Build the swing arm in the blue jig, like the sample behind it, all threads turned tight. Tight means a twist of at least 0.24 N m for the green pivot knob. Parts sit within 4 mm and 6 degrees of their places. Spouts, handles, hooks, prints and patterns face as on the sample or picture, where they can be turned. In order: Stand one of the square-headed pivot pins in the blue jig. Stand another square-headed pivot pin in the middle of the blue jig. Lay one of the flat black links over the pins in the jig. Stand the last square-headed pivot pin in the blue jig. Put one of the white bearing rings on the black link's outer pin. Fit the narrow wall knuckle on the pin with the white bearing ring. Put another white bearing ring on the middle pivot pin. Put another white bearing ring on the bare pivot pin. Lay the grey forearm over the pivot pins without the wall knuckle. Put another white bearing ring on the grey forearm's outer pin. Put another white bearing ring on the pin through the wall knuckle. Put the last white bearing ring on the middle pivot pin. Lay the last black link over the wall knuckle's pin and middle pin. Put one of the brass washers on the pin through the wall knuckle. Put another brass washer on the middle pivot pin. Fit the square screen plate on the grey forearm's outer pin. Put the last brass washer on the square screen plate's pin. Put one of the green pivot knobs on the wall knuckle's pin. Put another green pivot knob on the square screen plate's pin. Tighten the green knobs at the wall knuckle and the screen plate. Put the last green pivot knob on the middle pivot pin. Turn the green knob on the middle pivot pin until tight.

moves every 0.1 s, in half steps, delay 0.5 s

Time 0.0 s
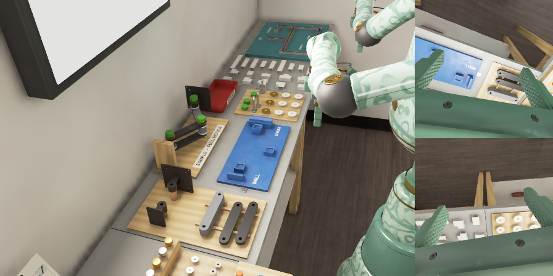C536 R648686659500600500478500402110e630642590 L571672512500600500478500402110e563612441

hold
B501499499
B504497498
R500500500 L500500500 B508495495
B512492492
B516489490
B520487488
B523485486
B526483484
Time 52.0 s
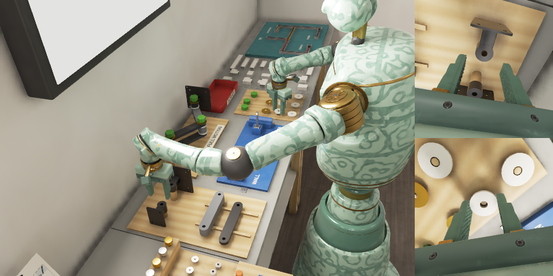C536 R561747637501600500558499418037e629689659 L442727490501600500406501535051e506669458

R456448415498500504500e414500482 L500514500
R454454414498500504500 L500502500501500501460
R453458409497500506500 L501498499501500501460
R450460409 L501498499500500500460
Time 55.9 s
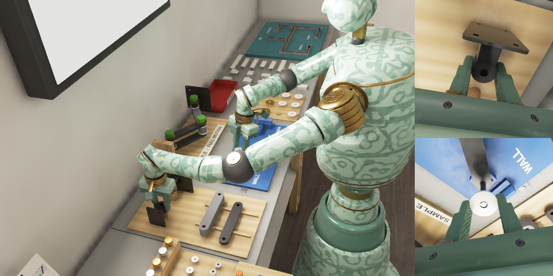C536 R511728544486599492557502418037e562690604 L442742490500600500406500535032e507675461

R499522499511500479500
R499532499508500482500
R500538500506500489500
R500538500
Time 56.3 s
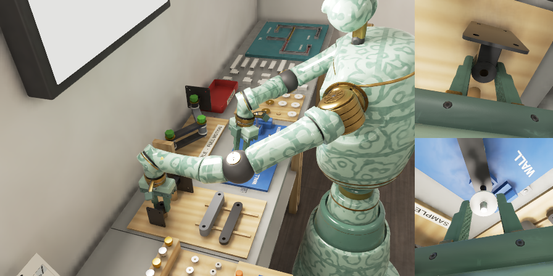C536 R512731544486599492557502418037e563691604 L442742490500600500406500535032e507675461

R501528501
R500514500
R500506500
R501502499
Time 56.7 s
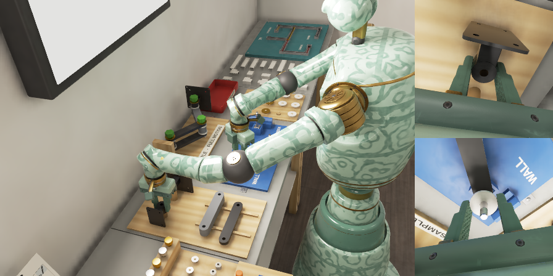C536 R511736544500600498557499418037e561689597 L442742490500600500406500535032e507675462

hold
hold
R500500500500500500514 L503486500
L503470500
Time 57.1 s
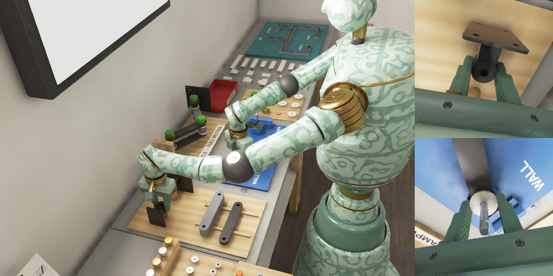C536 R511742544501600500558499418037e562691595 L442742490500600500406500535032e507675462

L500454500
R503496500 L503444503
R503486500 L514436512501500501500
R501474501 L526428522
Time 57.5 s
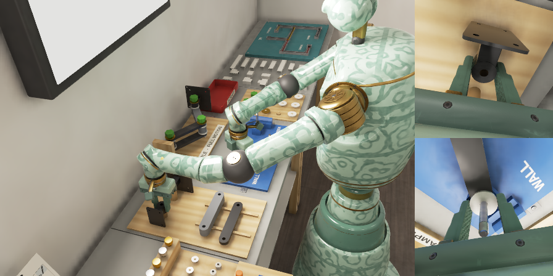C536 R511742544501600500558499418037e562691594 L442742490500600500406500535032e507675462

R503464503 L547426538503500500500
R507456507 L564430553503500500500
R520446527 L576438563503500500500
R535442549 L584448569503502500500
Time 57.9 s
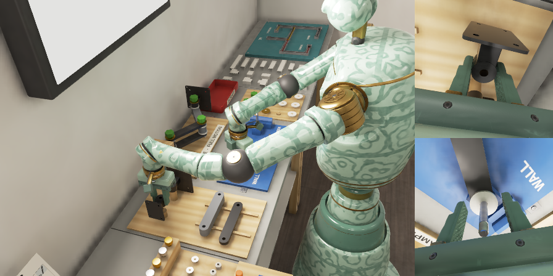C536 R511742544501600500558499418051e562691594 L443733491500600500406500535032e507672459

R550450568 L588460573504502499500
R559464580 L588468573504500499500
R564476588e532494601 L587476575503500500500
R565486590e544498599 L588482576503500500500
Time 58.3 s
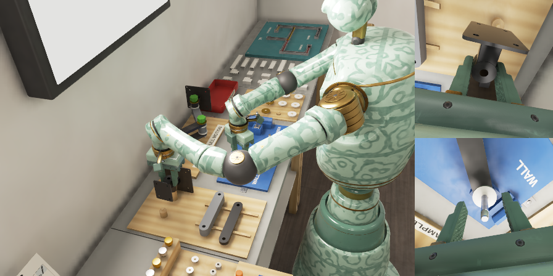C536 R512734545501600499558499418051e561689597 L452719499498600502406497535032e508668452

R568494590e551500595 L591492576503500500500
R568498590e561498591 L593496578503500500500
R565504590e568502584 L591508576503500500500
R565508590e577504579 L587516575504500502500
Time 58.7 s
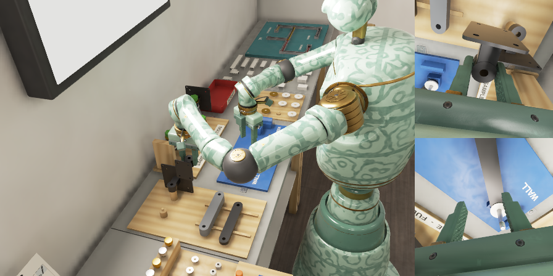C536 R522725559500600499558499418051e562685614 L470711514497600505406496535032e508664450

R568514590e587508575 L584528569
R565514590e594506568 L573532560503502500500
R567518588e602508558 L552528544
R565522587 L533518526503500500500
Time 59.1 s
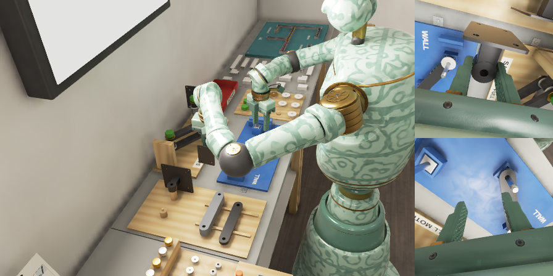C536 R536723577500600499558499418051e573685634 L488710530496600507406494535032e506664455

R564524585 L515508510
R564526585
R563530584e617492527
R561534582e614486519
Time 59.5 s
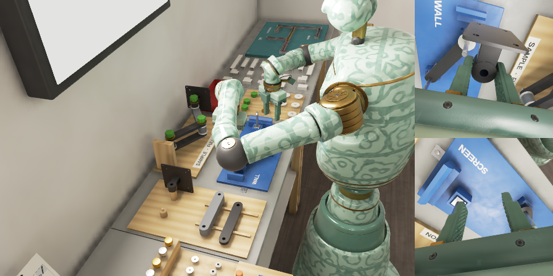C536 R549726596500600499558499418051e590686649 L504716543496600509407493535032e504668466

R556536577
R549536567
R535528549
R523518530
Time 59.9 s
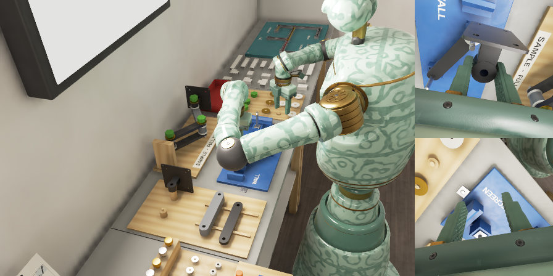C536 R562731614501600500558499418051e614687659 L507718546496599510407493535032e504670469

hold
R503502503
hold
hold
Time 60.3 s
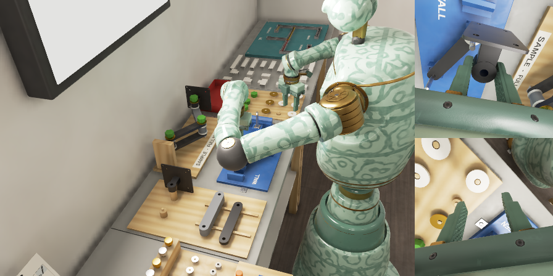C536 R573738629501600500558499418051e635682662 L507718546496599510407493535032e504670469

R501508499 L512504492
R501520499 L523512487500498500500
R501532499 L524518485
R500536500 L516520491500498500500
R501532501 L507520493
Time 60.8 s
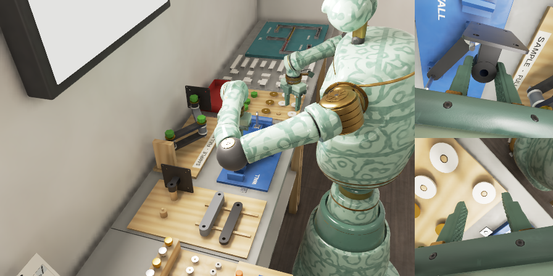C536 R575740631501600500558499418051e639680662 L507718546496599510407493535032e504670469

R501524501 L503518497
L501516499
R501504499500500500460 L501516499
R500498500500500500460 L502514496
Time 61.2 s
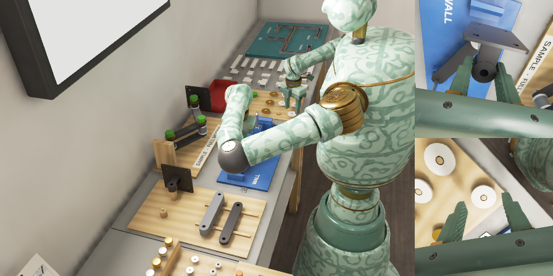C536 R575745631501600500558499418051e640681662 L510721543496599510406493534032e505671467

R500498500500500500460 L500512497
R500498500500500500490 L501510499
R501500499500500500490 L501510499
R501500499501500501490 L500510500494500497500
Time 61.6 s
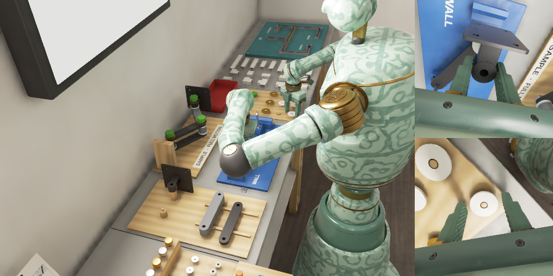C536 R575749631501600500558499418051e640684660 L511725543496599510406493534032e506674466

L499512501487500495500
R500498500500500500500 L500518503486500494500
L500528503489500497500
L501534501493500498500
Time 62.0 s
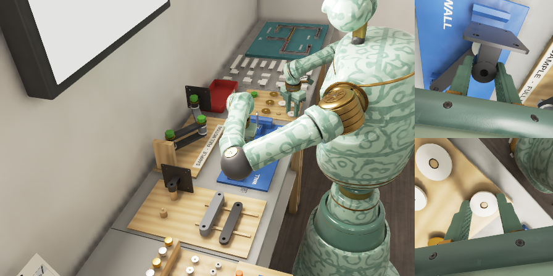C536 R575749632501600500558499418037e640684660 L511728543496599510406493534032e507676466

L500532500
L500522500
L501512499
L501504499
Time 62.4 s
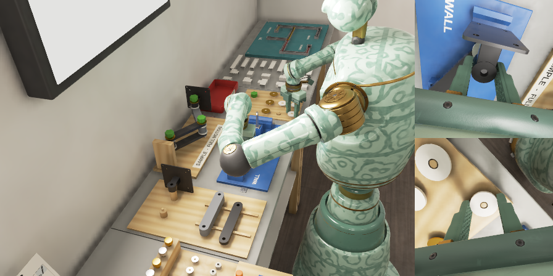C536 R575749631501600500558500418037e640684660 L511731543499600502406499534032e506676469

hold
hold
R500490500 L500500500500500500516
R501478499
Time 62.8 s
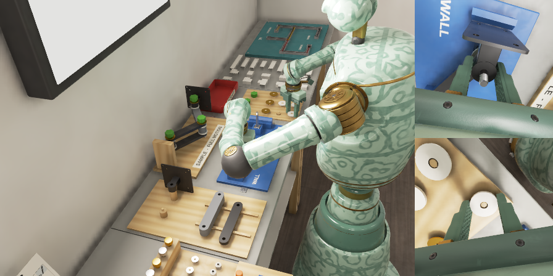C536 R575749631501600500558500418037e640684660 L511738543500600500406500534032e507679471

R499464496499500501500
R492456486 L501496499
R481448465498500504500 L501486499
R471444443498500504500 L500476500
R461446424497500506500 L500464500
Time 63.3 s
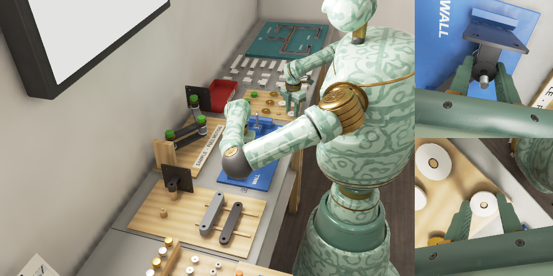C536 R575748631501600500558500418037e640684661 L511738543500600500406499534043e507680471

R454452414497500506500 L500456497
R453460409497500506500 L495446486
R452466408497500506500e396528471 L487444471
R453470407497500506500e395522464 L476454446
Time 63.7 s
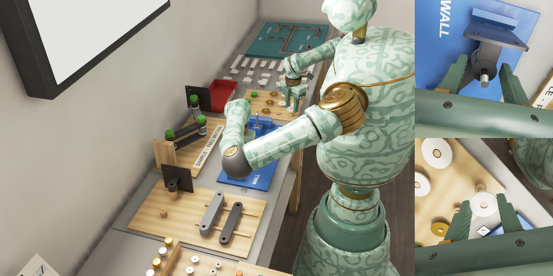C536 R573740628499600499558500418037e637682662 L511737543500600500406500534048e507679471

R452472405497500506500e394512460 L465468423
R450474407496500507500e397504455 L460484408
R449476405496500507500e401502448 L457498405
R452480405496500507500e407500439 L457510405499502499500
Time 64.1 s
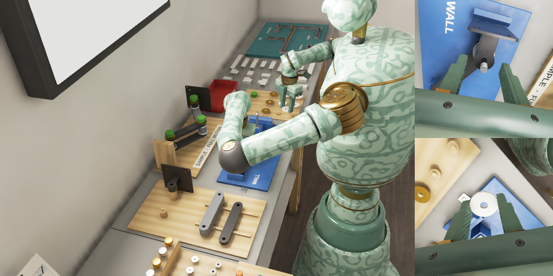C536 R564730611495600498558501418037e620687659 L510728542499600500406499534048e505673470

R452482405497500506500e413498434 L456514404
R456484412497500506500e426498433 L458520403
R460488422497500506500 L457522405
R471492443497500506500 L457524405
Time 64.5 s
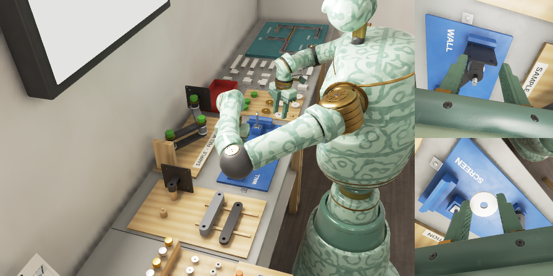C536 R554724592491600496557502418037e598689651 L504721528499600501406499534048e507668455

R483496464 L459524407
R493498484 L463522414
L467520424
L475512444
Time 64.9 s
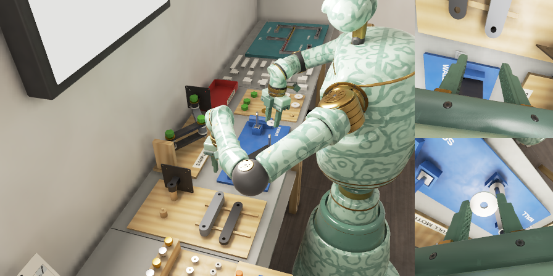C536 R544720573488599494557502418037e579689638 L495724508500600500406500535048e515667439

L484506466
L493502484
R500500500
hold
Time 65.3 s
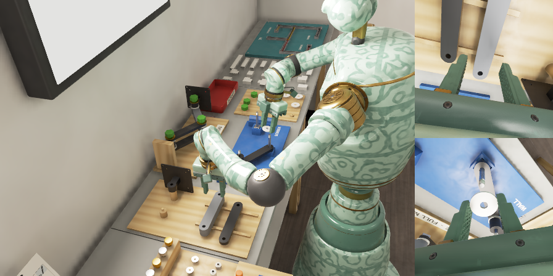C536 R539719564485599493557503418037e573688631 L486729489500600500406500535048e523664428

hold
hold
hold
R508508506
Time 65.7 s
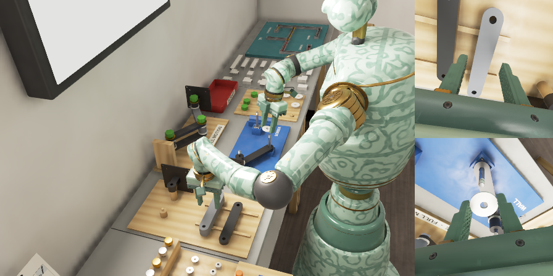C536 R539719564485599493557503418037e573688631 L482731480500600500406500535048e526663424

R514518512
R514526512
R510526507e521528499
R506524503e519526496
R503520500e514520495
R503516500e513516496
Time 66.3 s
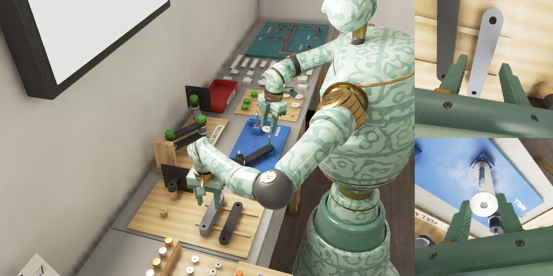C536 R539720564485599493557503418037e574689631 L482731480500600500406500535048e526663424

R504516502
R504516502499500499500
R503514500
R501512499
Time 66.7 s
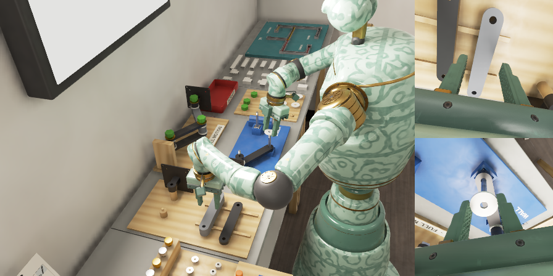C536 R541726566485599493557503418037e578694632 L482731480500600500406500535048e526663424

R500510500501500499500
R500510500505500490500
R500512500509500480500
R499522499511500479500
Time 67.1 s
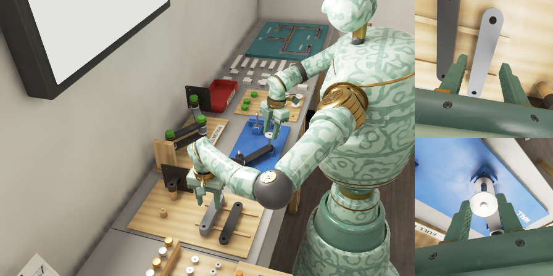C536 R542729566486599493557502418037e581697631 L482731480500600500406500535048e526663424

R499532499509500480500
R500538500
R500538500e516528485
R501528501500500500500e519528488
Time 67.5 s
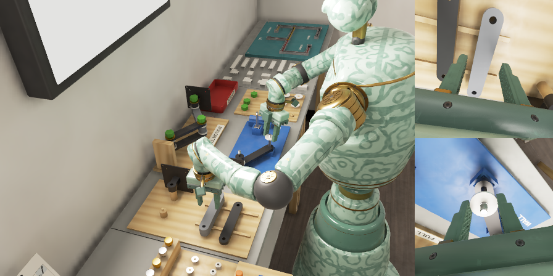C536 R542732566489599494557501418037e581698630 L482731480500600500406500535048e526663424

R500516500
R500506500
hold
hold
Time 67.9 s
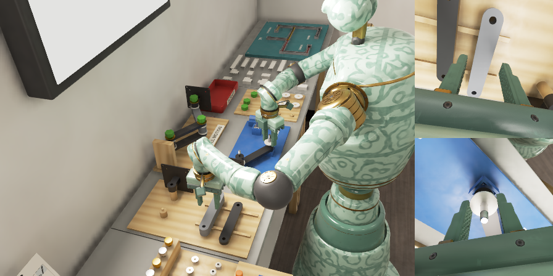C536 R542738566502600500557499418037e577697627 L482731480500600500406500535048e526663424

R503500500500500500514
hold
R500500500
hold
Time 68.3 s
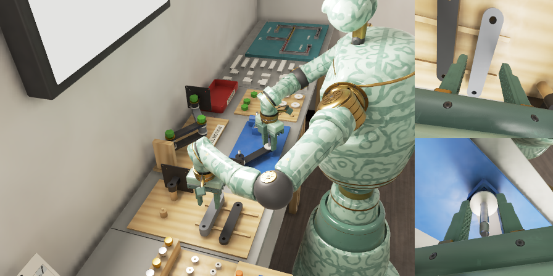C536 R542742566502600500557499418037e579700625 L482731480500600500406500535048e526663424

R500492500
R500482500
R503472506500498500500
R508468517500494500500
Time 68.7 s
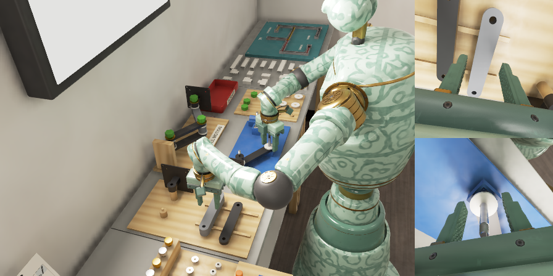C536 R542742566502600500557499418051e580701625 L482731480500600500406500535048e526663424

R520468539500490500500
R532472566500486500500e535484560
R541480588500482500500e560490572
R544490596500482500500e576494574
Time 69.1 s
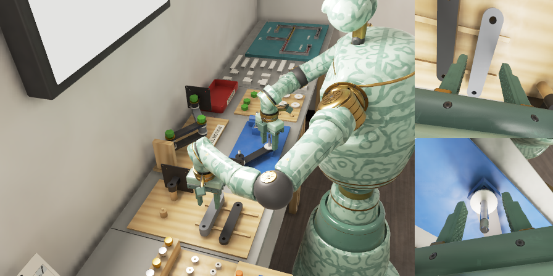C536 R542740566502600500557499418051e579699626 L482731480500600500406500535048e526663424

R545496600500482500500e586494570
R542502600501480499500e593496561
R541504602501480499500e597494554
R539506603501480499500e600490548
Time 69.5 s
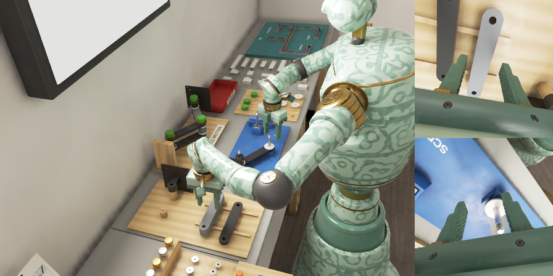C536 R546734576501600500564499423051e581695634 L482731480500600500406500535048e526663424

R537508603500482500500e601486540
R535510604500482500500e598482531
R532510604501480501500e591478527
R529512604503480500500e581474522
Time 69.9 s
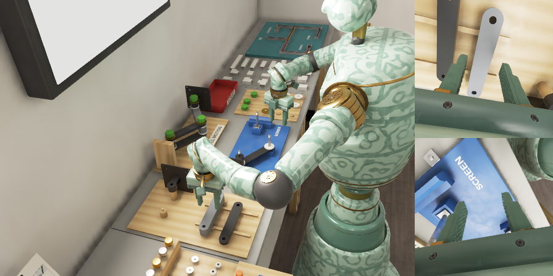C536 R555733596501600499574499433051e598694648 L482731480500600500406500535048e526663424

R525512605503480500500e573470516
R521514607500480500500
R515514604500482500500
R507514598501482501500
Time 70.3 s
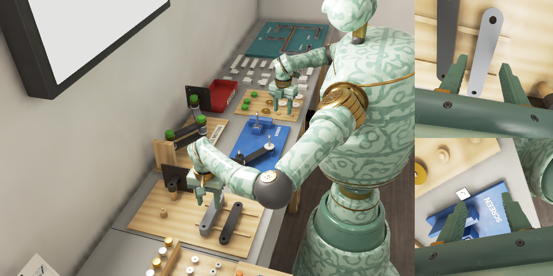C536 R563735618501600499582498443051e619691657 L482731480500600500406500535048e526663424

R502510578503486500500
R500508552501490499500
R499504528500494500500
hold
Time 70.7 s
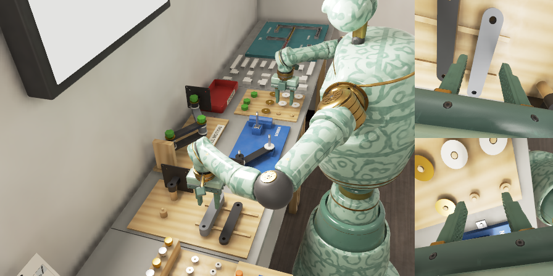C536 R568737640501600499589499455051e635685660 L482731480500600500406500535048e526663424

hold
hold
hold
hold
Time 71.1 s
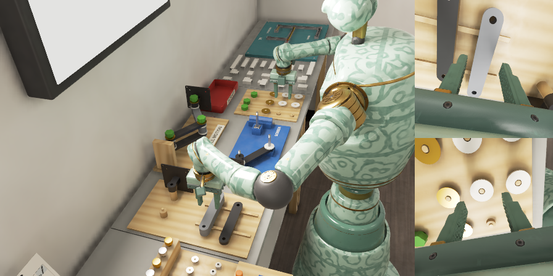C536 R568740654502600499593498464051e639682662 L482731480500600500406500535048e526663424

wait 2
R500510497
R501520499
R501532499
R501536501
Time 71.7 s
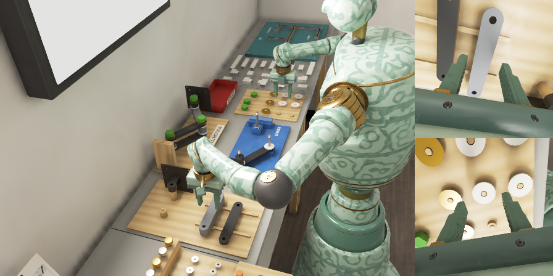C536 R568740655501600500593499464051e639682662 L482731480500600500406500535048e526663424

R500532500
R500522500
R500512500
hold
hold
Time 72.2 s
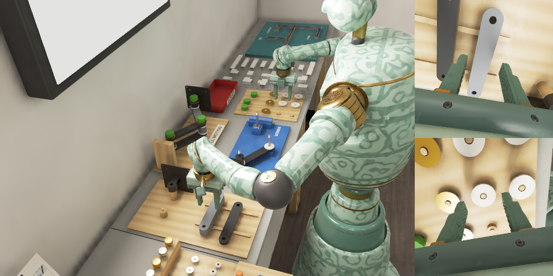C536 R568744655501600499593499464051e639684661 L482731480500600500406500535048e526663424

R501498499500500500460
R501498499500500500460e502506496
R500498500500500500460
R500500500500500500490
